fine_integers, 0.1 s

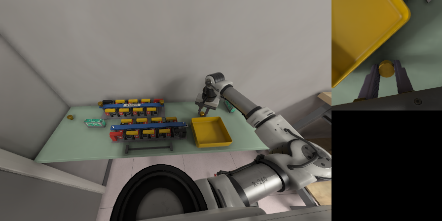R 651 -274 35, -1 0 -100, 52 85 -1, 26. Base. Head -6 48. Camera 248 -9 543, 66 -7 -75, -11 -99 0
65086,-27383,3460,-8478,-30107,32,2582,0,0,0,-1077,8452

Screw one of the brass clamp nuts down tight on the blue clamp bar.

64514,-26494,7190,-7599,-30344,34,34,10,-3,1,-1080,8452
